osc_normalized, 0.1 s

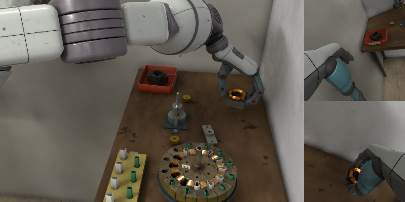R 1004 -191 72, 0 -1 -100, 67 -74 0, 53, tips 22 22 153, 30 94 155, 6 95 154. L 643 263 138, 0 0 -100, -100 0 0, 119, tips 21 14 152, 30 -130 154, 6 -130 154. Base. Camera 377 -862 652, 37 74 -56, 89 -45 0

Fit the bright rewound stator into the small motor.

[-0.064, 0.021, 0.108, 0.001, -0.001, -0.076, 0.36, 0.000, 0.000, 0.000, 0.000, 0.000, 0.000, 0.000, 0.000, 0.000, 0.000, 0.000, 0.000, 0.000, 0.000, 0.000, -1.00, 0.000, 0.000, 0.000, 0.000, 0.000, 0.000, 0.000, 0.000, 0.000, 0.000, 0.000, 0.000]
